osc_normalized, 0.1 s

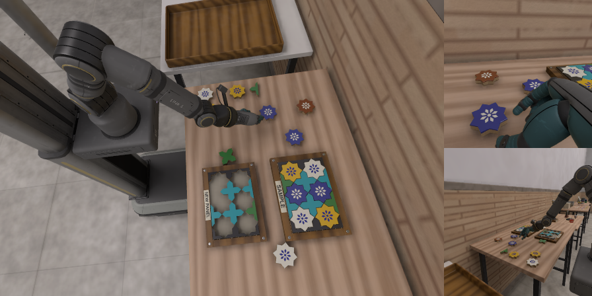R 541 -35 913, 36 57 -74, 84 -54 -1, 21, tips 13 16 105, 13 63 106, 6 36 62. Base. Camera 445 -450 1586, -4 41 -91, 99 -9 -8

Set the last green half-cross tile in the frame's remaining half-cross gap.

[0.026, 0.103, -0.001, 0.024, -0.015, 0.104, 0.47, 0.000, 0.000, 0.000, 0.000, 0.000, 0.000, 0.000, 0.000, 0.000, 0.000, 0.000, 0.000]
